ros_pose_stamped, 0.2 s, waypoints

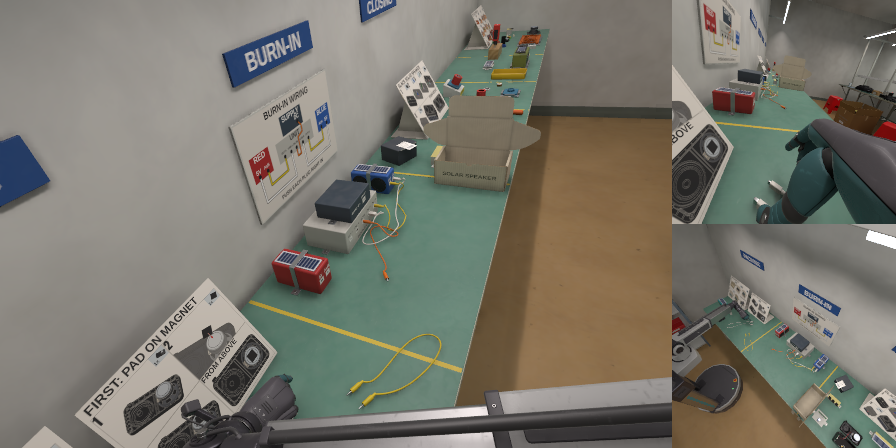R 785 -74 95, 33 -40 -85, -55 -82 17, 50, tips 15 1 122, 15 95 121, 6 36 87, -8 32 78, -18 32 70. Base. Camera 459 253 785, 29 -76 -58, -96 -25 -15
pose: {position: {x: 0.7847, y: -0.0740, z: 0.0953}, orientation: {x: 0.927, y: -0.260, z: 0.222, w: 0.155}}
gripper: {position: 0.0499}
thumb: {thumb_x: 0.0153, thumb_y: 0.0005, thumb_z: 0.1223}
index: {index_x: 0.0154, index_y: 0.0948, index_z: 0.1211}
middle: {middle_x: 0.0061, middle_y: 0.0359, middle_z: 0.0869}
ring: {ring_x: -0.0085, ring_y: 0.0317, ring_z: 0.0782}
little: {little_x: -0.0180, little_y: 0.0320, little_z: 0.0701}
base: {forward: 0.0000, left: 0.0000, turn_left: 0.000}

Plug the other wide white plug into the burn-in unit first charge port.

pose: {position: {x: 0.7716, y: -0.0514, z: 0.0860}, orientation: {x: 0.899, y: -0.330, z: 0.261, w: 0.118}}
gripper: {position: 0.0367}
thumb: {thumb_x: 0.0152, thumb_y: 0.0111, thumb_z: 0.1223}
index: {index_x: 0.0154, index_y: 0.0864, index_z: 0.1230}
middle: {middle_x: 0.0059, middle_y: 0.0361, middle_z: 0.0863}
ring: {ring_x: -0.0084, ring_y: 0.0313, ring_z: 0.0776}
little: {little_x: -0.0178, little_y: 0.0321, little_z: 0.0706}
base: {forward: 0.0001, left: 0.0002, turn_left: 0.000}
